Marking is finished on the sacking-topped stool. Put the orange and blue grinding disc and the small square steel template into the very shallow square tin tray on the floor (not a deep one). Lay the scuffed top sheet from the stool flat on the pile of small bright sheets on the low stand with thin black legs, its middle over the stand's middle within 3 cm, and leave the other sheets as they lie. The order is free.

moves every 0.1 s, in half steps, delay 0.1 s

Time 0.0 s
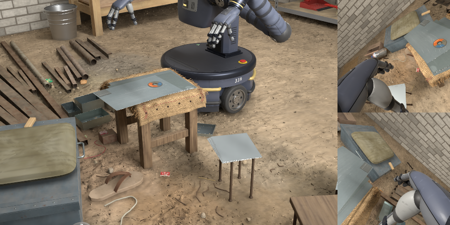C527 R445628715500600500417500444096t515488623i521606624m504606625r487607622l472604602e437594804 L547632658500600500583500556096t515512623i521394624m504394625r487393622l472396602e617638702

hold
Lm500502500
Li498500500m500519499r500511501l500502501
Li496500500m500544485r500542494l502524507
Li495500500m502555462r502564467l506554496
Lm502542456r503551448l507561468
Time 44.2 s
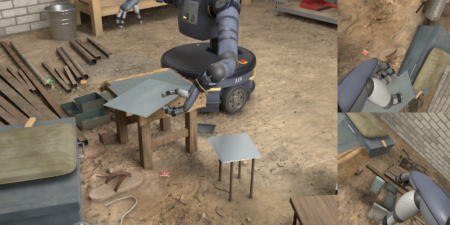C527 R447644777500600500417500444096t515488623i521606624m504606625r487607622l472604602e421610856 L491678613402503518502403526035t515478624i521429626m504428625r487428621l472426609e558667689

L500534502531488515500
L500534502531488515500
L500530500528490514500
L498524500523492511500
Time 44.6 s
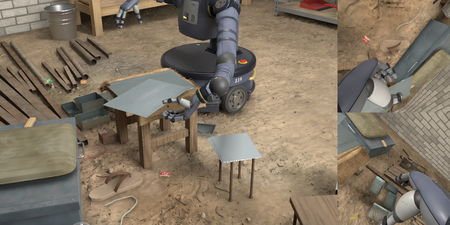C527 R447644777500600500417500444096t515488623i521606624m504606625r487607622l472604602e421610856 L491684613401489508512401504035t515478624i521429626m504428625r487428621l472426609e557668690

L499520502518494508500
L500516502512496507500
L500510500507496504500
L500504500504498501500
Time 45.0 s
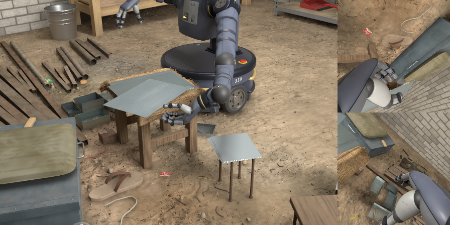C527 R447644777500600500417500444096t515488623i521606624m504606625r487607622l472604602e421610856 L490688613402483503517402494035t515478624i521429626m504428625r487428621l472426609e556669690

hold
hold
hold
L480500501t500499500i500502500m500501500r500504500l500504500
L461500501500502500500t501493499i500504499m500502499r500506500l500506500
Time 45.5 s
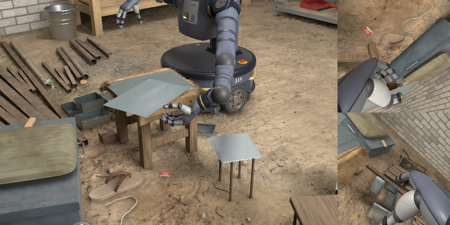C527 R447644777500600500417500444096t515488623i521606624m504606625r487607622l472604602e421610856 L490688613402483503517402493035t515478624i521429626m504428625r487428621l472426609e556669690

L456500505t500497500i500504500m500503500r500502500l500503500
L461498508t500496500i500505500m500505500r500504500l500504500
L464500513t500497500
L471500516t500499500i500501500m500501500
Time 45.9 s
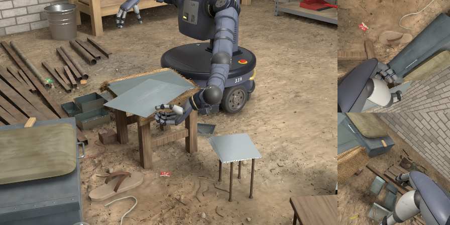C527 R447644777500600500417500444096t515488623i521606624m504606625r487607622l472604602e421610856 L481688614402483504517402493025t515473624i521434625m504433625r487433621l472432609e550667690

L479500514t501487497i499507498m500503499
L482500511t500499500i500501500m500502500
L491500506t500495499i500503500m500502500
Lt499505502i500497501
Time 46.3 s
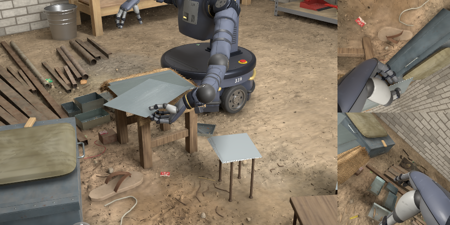C527 R447644777500600500417500444096t515488623i521606624m504606625r487607622l472604602e421610856 L476688617402483504517402493015t516467623i521438625m504435625r487435621l472433609e549670692

hold
Lt500500501i500503500m500504500r500504500l500505500
Lt500495500i500505500
Lt500494500m500504500r500504500l500505500
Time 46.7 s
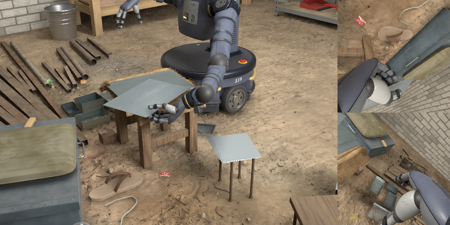C527 R447644777500600500417500444096t515488623i521606624m504606625r487607622l472604602e421610856 L476688617402483504517402493014t515468625i521439625m504438625r487438621l472437609e549670692

Lt500495500i500505500m500505500r500504500l500506500
Lt500495500i500505500r500504500l500506500
Lt500495500i500505500m500505500r500505500l501506500
Lt500495500i500506500m500505500r500505500l501505500
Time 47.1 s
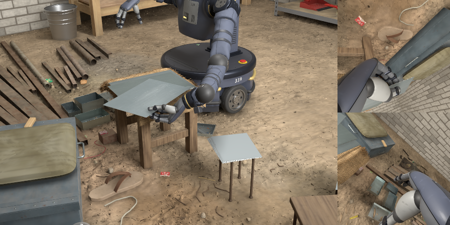C527 R447644777500600500417500444096t515488623i521606624m504606625r487607622l472604602e421610856 L476688617402483504517402493003t515462625i521445626m504443625r487443621l472444609e549670692

Lt500495500i500505500m500505500r500505500
Lt500497500i500503500m500503500r500505500l500503500
L498498500t501486495i500507497m500503498r501502499l500503500
L498496500t503473487i499513493m500505496r501504498
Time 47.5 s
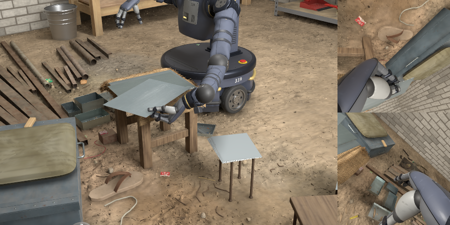C527 R447644777500600500417500444096t515488623i521606624m504606625r487607622l472604602e421610856 L476688617402483504517402493000t515460625i521448626m504446626r487446622l472448610e549670692

L500488500500500502500t505464480i498517491m501508495r501506498l501502499
L500478500503500503500t504466481r501505498l501503499
L500466500505500505500i497518492m501509496
L500458500508500506500r501506497
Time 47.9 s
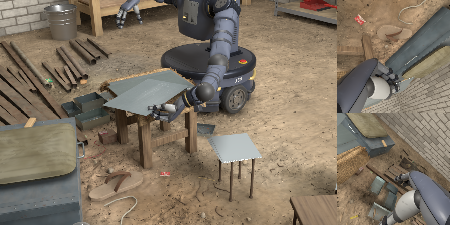C527 R447644777500600500417500444096t515488623i521606624m504606625r487607622l472604602e421610856 L476684617402481504519402492000t515458624i524449625m505446625r488445622l472447610e549670692

L500460500508500506500i496516492
L498468500507500504500t505465481l502506498
L500480500507500502500
hold
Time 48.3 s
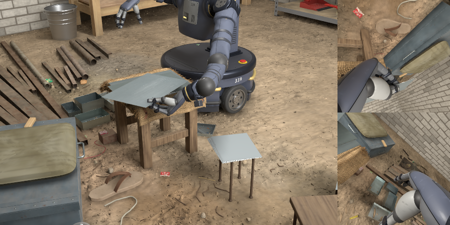C527 R447644777500600500417500444096t515488623i521606624m504606625r487607622l472604602e421610856 L476677617402478503521403488000t514459624i519450625m505447625r488446622l472447610e548668691

hold
hold
L517498494504496501500
L538498486504492501500
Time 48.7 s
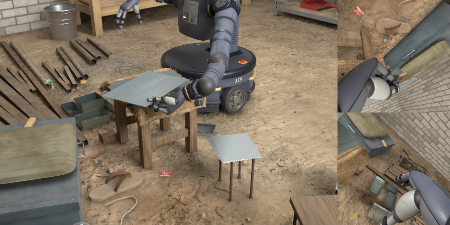C527 R447644777500600500417500444096t515488623i521606624m504606625r487607622l472604602e421610856 L477677616402478502522403488000t514459624i518450625m505447625r488446622l472447610e549669691

L559498481504488501500
L573498478504484501500
L583498477504478501500
L588498480504474501500e555538523
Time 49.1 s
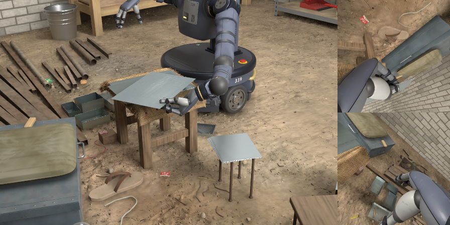C527 R447644777500600500417500444096t515488623i521606624m504606625r487607622l472604602e421610856 L490677612403478492523403489000t514459624i518450625m505447625r488446622l472447610e555672692

L590498488504470501500e555544532
L589498492504468501500
L588498497502466501500
L590498496502464501500
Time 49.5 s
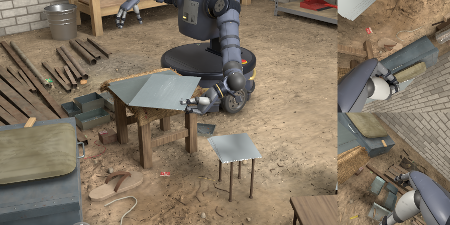C527 R447644777500600500417500444096t515488623i521606624m504606625r487607622l472604602e421610856 L513677608408478466525403495000t514459624i518450625m505447625r488446622l472447610e568684702

L589498494502464501500t507465481i501515493m500507496
L587498495502466501500
L587498495502466501500
L587498495502466501500i498513494
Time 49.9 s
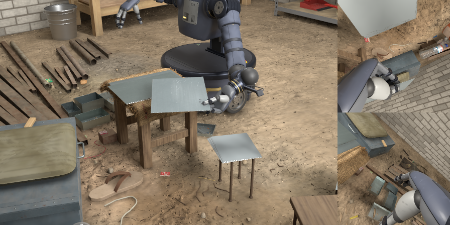C527 R447644777500600500417500444096t515488623i521606624m504606625r487607622l472604602e421610856 L533677606421479443525403502000t515459624i523450625m505447625r488446622l473447610e575690710

L587498495501466504500
L587500495501464504500
L585504493502464501500
L582508492502464501500
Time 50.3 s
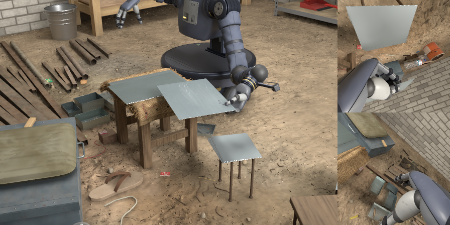C527 R447644777500600500417500444096t515488623i521606624m504606625r487607622l472604602e421610856 L553678604438479424523403508000t515459624i525450625m505447625r488446622l473447610e578694716

L580516490500464502500
L578526491500466502500t506465481m500507497l503506498
L574540490503474503500
L569550487501482504500
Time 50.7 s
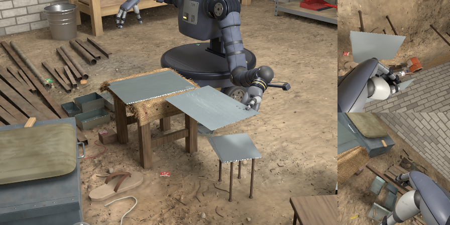C527 R447644777500600500417500444096t515488623i521606624m504606625r487607622l472604602e421610856 L569683602456479413520403513000t515459625i525450625m505447625r488446622l473447610e578696720

L562562484500486502500
L556568486500488502500
L550570487501488504500
L544568487501488504500
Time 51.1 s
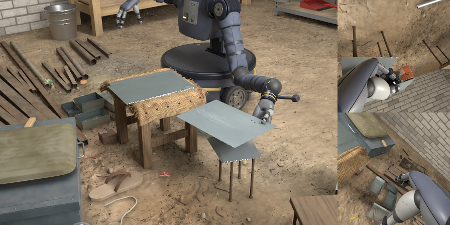C527 R447644777500600500417500444096t515488623i521606624m504606625r487607622l472604602e421610856 L584699599467478408519403516000t516459625i525450625m505447625r488446622l473447610e579697722

L538560488501490504500
L534550489500492502500
L527538493502494501500t507465481i494513494r501507497l503506497
L517526496503494503500
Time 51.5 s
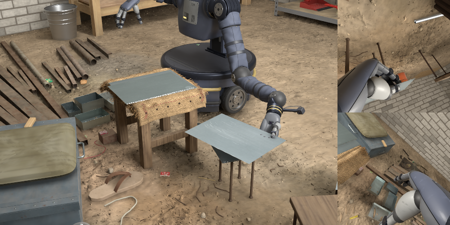C527 R447644777500600500417500444096t515488623i521606624m504606625r487607622l472604602e421610856 L592711596472479406518403517000t515459624i523450625m505447625r488445622l473447610e580696721

L508510498
Lt508465481i503513494l502504498
L500498500499500504500
hold
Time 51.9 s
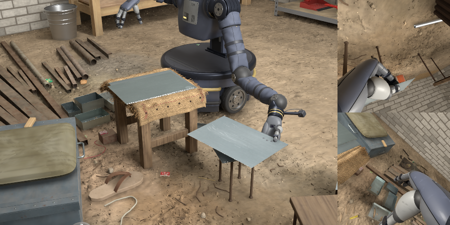C527 R447644777500600500417500444096t515488623i521606624m504606625r487607622l472604602e421610856 L593712596474479406518403517000t516459625i521449625m505447625r488446622l474447609e580696720

Li499513494l501503498
hold
hold
L500496500499500504500t507465481r500507497l500502499
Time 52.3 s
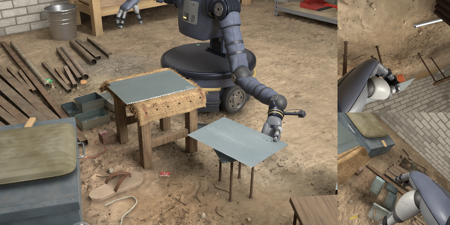C527 R447644777500600500417500444096t515488623i521606624m504606625r487607622l472604602e421610856 L593712596474478406518403517000t516459624i519449625m505447625r488446622l474447609e580696720

hold
L500496498
hold
L500496500
Ll499503499
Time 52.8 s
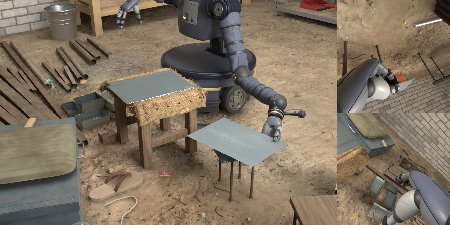C527 R447644777500600500417500444096t515488623i521606624m504606625r487607622l472604602e421610856 L593712596474478406519403518000t515459624i519449625m505447625r487445622l474446609e580696720

L500500500
L500504500
L500506500
L500508500
L498508500500500502500
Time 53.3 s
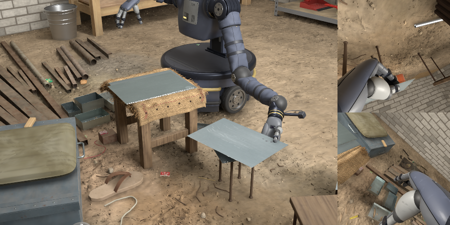C527 R447644777500600500417500444096t515488623i521606624m504606625r487607622l472604602e421610856 L593714596474478406519403518000t515459624i519449625m505447625r487445622l473446609e580696720

L500508500
L500508500500498502500i500512495r502508496l499503499
L500506500
L498508500
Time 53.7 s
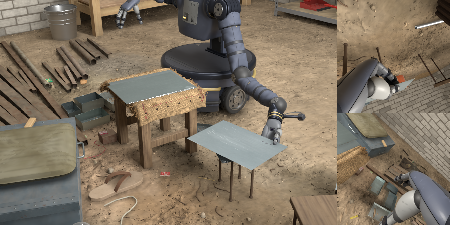C527 R447644777500600500417500444096t515488623i521606624m504606625r487607622l472604602e421610856 L593716596475478406518403518000t515459624i519449625m505447625r488446621l473446609e579696720

L500508500
L500508500
L500508500
L500506500
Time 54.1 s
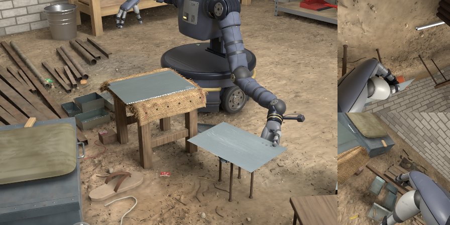C527 R447644777500600500417500444096t515488623i521606624m504606625r487607622l472604602e421610856 L593718596474478406518403518000t515459624i518449625m505447625r488446621l473447609e579696720

L500504500500500502500
L500504500
L500506500
L500504500
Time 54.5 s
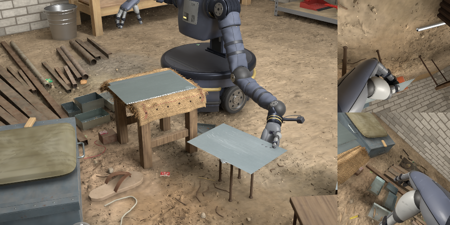C527 R447644777500600500417500444096t515488623i521606624m504606625r487607622l472604602e421610856 L593720596474478406517403518000t515459624i518449625m505447625r488446621l473447609e579696720

L500504500t507465481i501513494r500507497
L500504500
L500506500
L500508500
